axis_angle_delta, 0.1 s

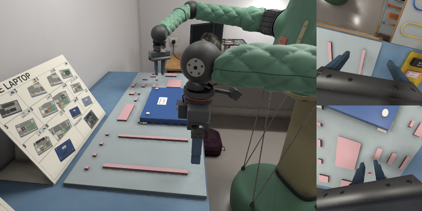R 709 -266 88, 1 0 -100, 97 24 1, 26. L 752 470 133, 0 0 -100, 30 95 0, 110. Base. Camera 921 911 467, -15 -89 -44, -98 18 -1

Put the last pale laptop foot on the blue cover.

right position: -1.5 -4.8 0.1; rotation: 0.00 0.00 1.00 12.0
left position: 0.0 0.0 0.0
